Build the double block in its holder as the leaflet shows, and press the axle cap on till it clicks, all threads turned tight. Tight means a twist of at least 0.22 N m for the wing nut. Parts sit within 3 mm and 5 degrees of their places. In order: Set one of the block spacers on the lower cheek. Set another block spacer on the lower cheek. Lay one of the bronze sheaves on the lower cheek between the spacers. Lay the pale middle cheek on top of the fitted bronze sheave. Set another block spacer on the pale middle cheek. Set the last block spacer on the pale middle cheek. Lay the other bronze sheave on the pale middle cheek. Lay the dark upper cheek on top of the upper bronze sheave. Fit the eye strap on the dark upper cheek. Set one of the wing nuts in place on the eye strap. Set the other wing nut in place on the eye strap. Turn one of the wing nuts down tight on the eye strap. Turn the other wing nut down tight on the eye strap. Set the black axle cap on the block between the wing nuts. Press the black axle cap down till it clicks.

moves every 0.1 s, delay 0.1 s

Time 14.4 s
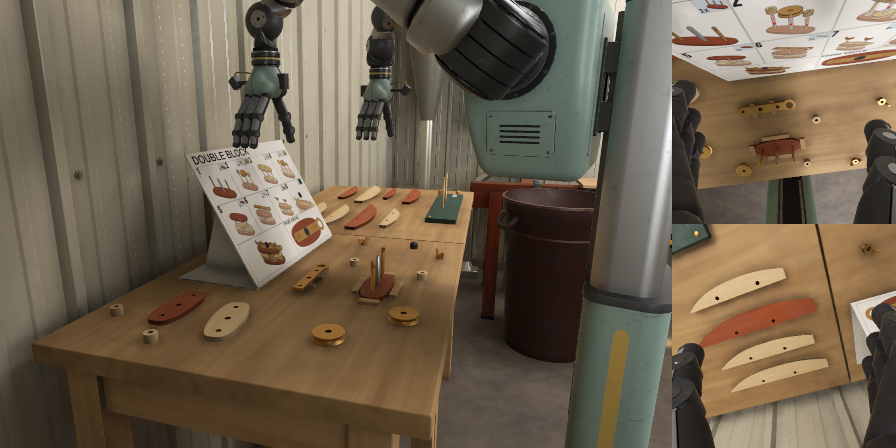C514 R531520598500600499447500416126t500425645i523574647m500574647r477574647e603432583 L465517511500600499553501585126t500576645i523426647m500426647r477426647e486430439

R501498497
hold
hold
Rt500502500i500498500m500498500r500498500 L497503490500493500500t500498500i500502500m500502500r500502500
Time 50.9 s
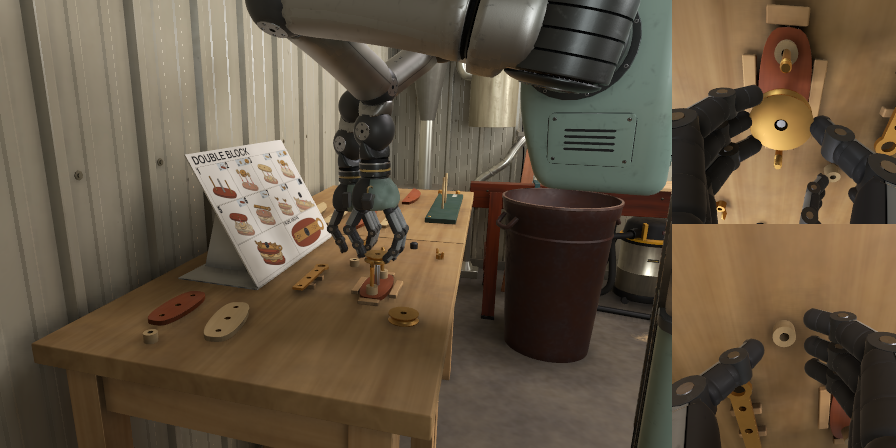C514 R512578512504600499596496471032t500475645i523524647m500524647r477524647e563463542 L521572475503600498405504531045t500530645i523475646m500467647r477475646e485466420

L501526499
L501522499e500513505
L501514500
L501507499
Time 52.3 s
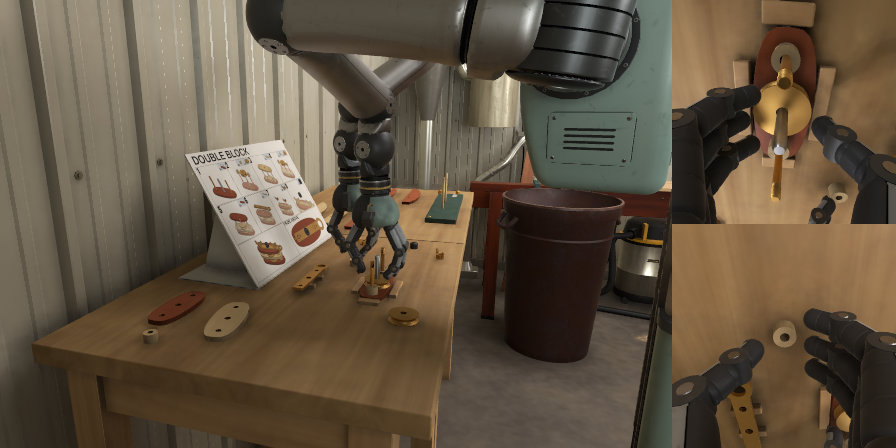C514 R512578512504600499596496471032t500475645i523524647m500524647r477524647e563463542 L521574475503600498405504531050t500532645i523472646m500465647r477472646e485467421

L495459498t500510501i500488501m500492500r500488501
L487463496t500511501i500488501m500491500r500488501e499475483
L470480490500498500500t500508500m500495500e495485476
L455499486500496500500m500499500e491500473
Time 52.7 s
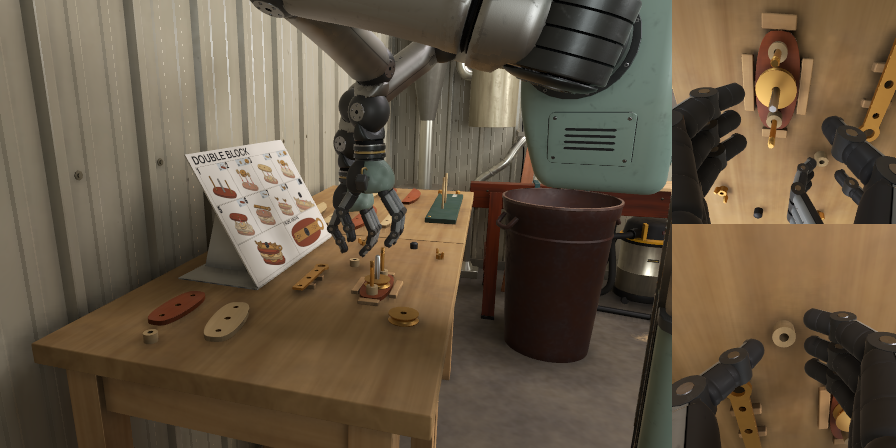C514 R512578512504600499596496471032t500475645i523524647m500524647r477524647e563463542 L517560474503600499405503531067t500542645i523460647m500456647r477460647e485459416

L447510485500495500500i500498500e490506473
L446513484500496500500
L447513481500496501500
L450513477501495501500
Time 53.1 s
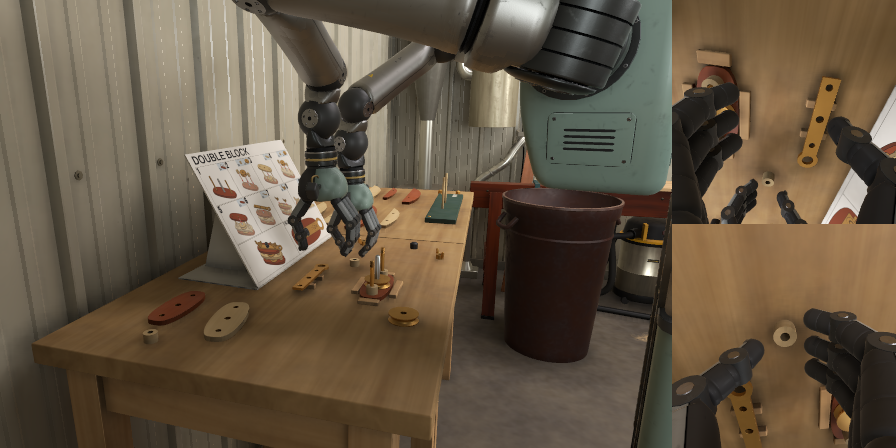C514 R511578512504600499596496471032t500475645i523524647m500524647r477524647e563463542 L490565466504600499403504524071t500545645i523458647m500456647r477458647e480461401

L453512471501495501500
L456510466500496501500
L457509462500496501500e497505471
L460509461500495501500e499502474
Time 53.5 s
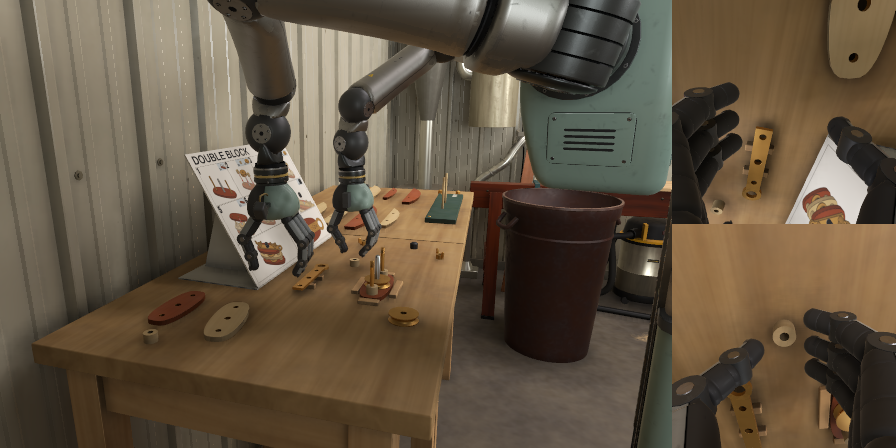C514 R512578512504600499596496471032t500475645i523524647m500524647r477524647e563463542 L470570452503600500401503517071t500545645i523458647m500456647r477458647e478464387

L464509463500496501500
L469511467500497501500
L478512477500497501500
L487512487
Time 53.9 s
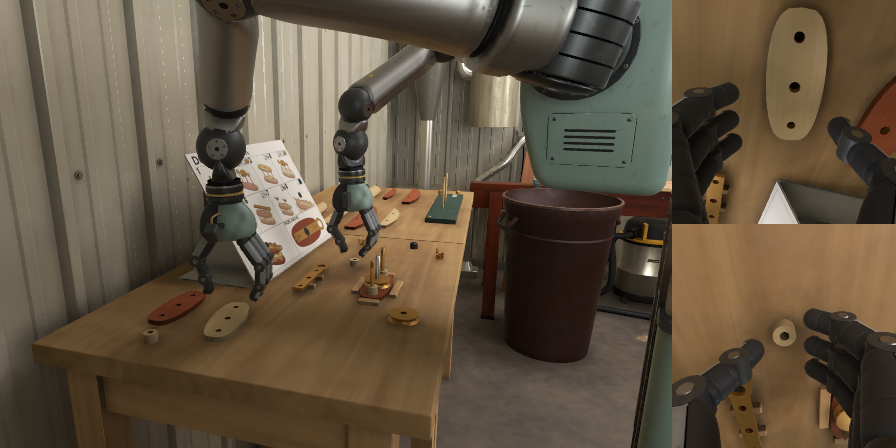C514 R512578512504600499596496471032t500475645i523524647m500524647r477524647e563463542 L457574439503600500401503512071t500545645i523458647m500456647r477458647e478465378

L495507495e498511499
Le499506501
L502499500
hold
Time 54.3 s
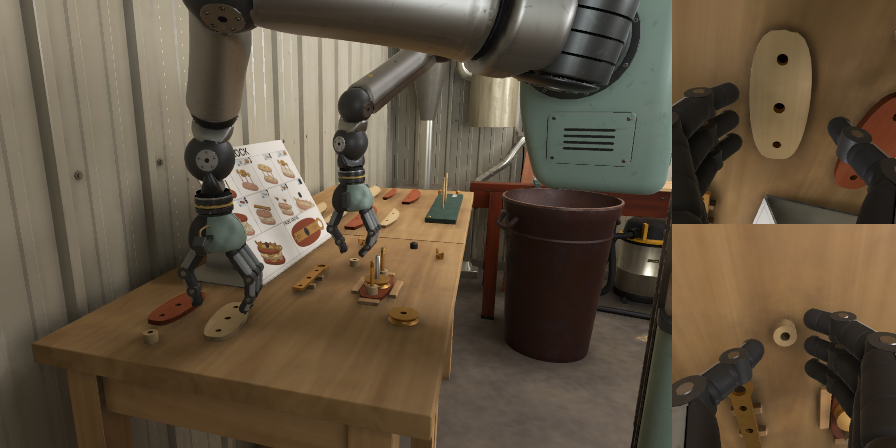C514 R512578512504600499596496471032t500475645i523524647m500524647r477524647e563463542 L454577437502600500401502511071t500545645i523458647m500456647r477458647e478469376

hold
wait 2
L502499501
hold
hold
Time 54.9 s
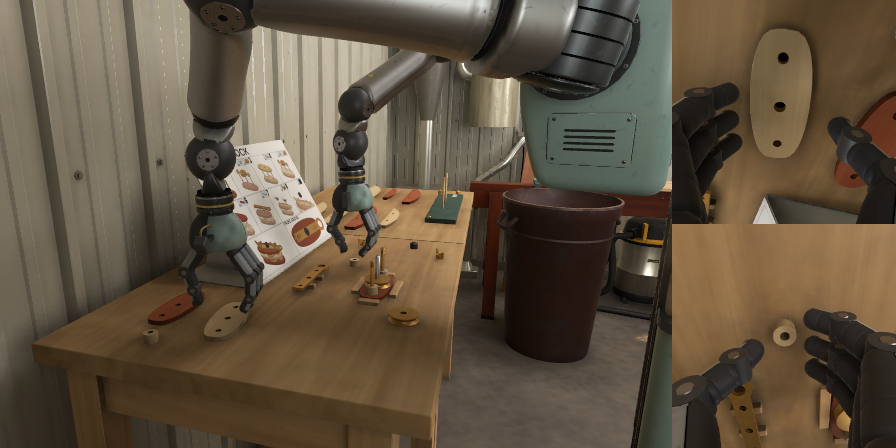C514 R511578512504600499596496471032t500475645i523524647m500524647r477524647e563463542 L455577437502600500401502511071t500545645i523458647m500456647r477458647e478468377

hold
L503506500
L505513500
L504515499
L502513500
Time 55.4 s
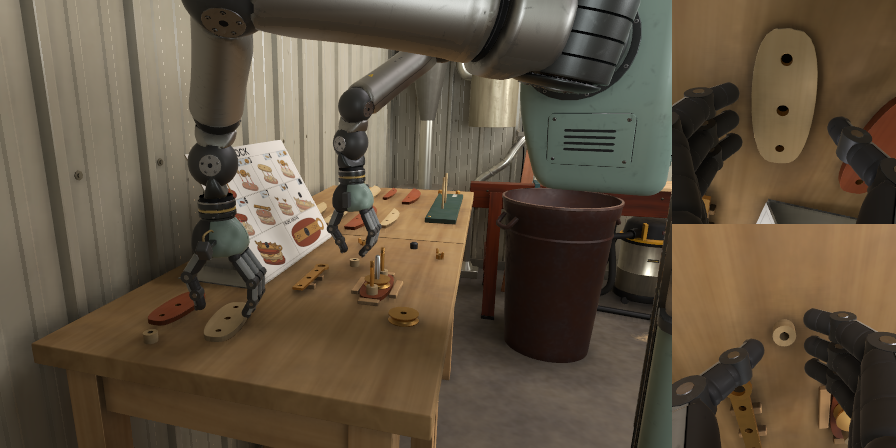C514 R512578512504600499596496471032t500475645i523524647m500524647r477524647e563463542 L456581437502600500401502511071t500545645i523458647m500456647r477458647e477471377

L502508500
L502502500
hold
hold
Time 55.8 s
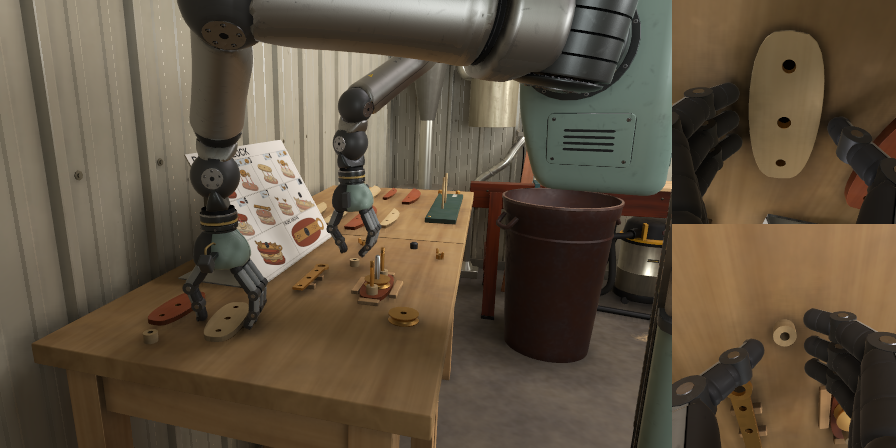C514 R512578512504600499596496471032t500475645i523524647m500524647r477524647e563463542 L456584437502600500401502511071t500545645i523458647m500456647r477458647e477472378

L501501500t500496500i500503500m500503500r500503500
L501503500t500493500i500507500m500506500r500507500
Lt500490500i500510500m500509500r500510500
L502501500t500488500i500511500m500511500r500511500
Lt500488500i500512500m500512500r500511500
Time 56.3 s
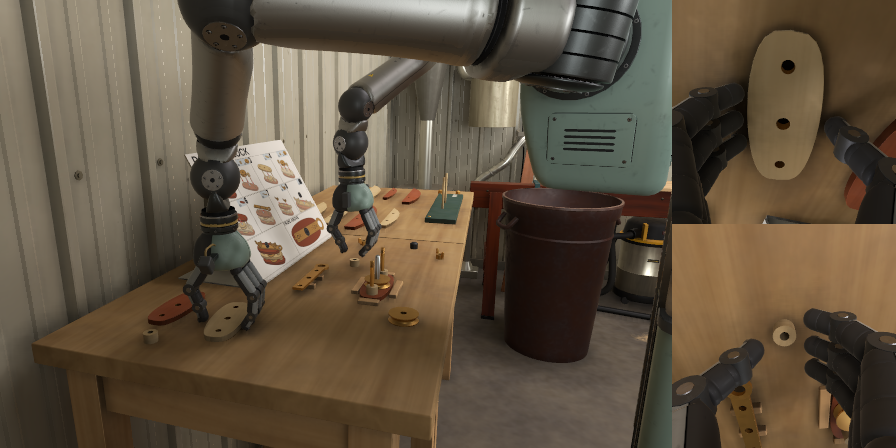C514 R512578512504600499596496471032t500475645i523524647m500524647r477524647e563463542 L455585437502600500401502511059t500540645i523464647m500463647r477465647e477473378

Lt500499500i500501500m500502500r500501500
Lt500496499i500501499m500500499r500501499
Lt500495499
Lt500494499i500502499m500501499r500503499
Lm500502500
Li500503500
